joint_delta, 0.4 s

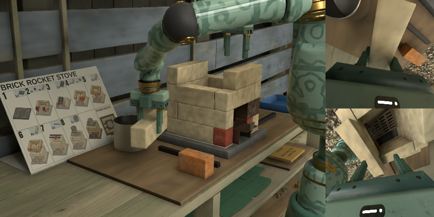R joints 104 20 -99 109 -112 98 -18, 381 -41 329, -1 -1 -100, 97 -25 -1, 76. L joints 80 52 -105 87 -119 75 -54, 469 332 130, 0 0 -100, -94 -33 0, 49. Torso joints 427. Base. Camera -297 1232 528, 60 -75 -27, -78 -62 0

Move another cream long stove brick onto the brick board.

R490410505512496481471500 L447444499325567433256490
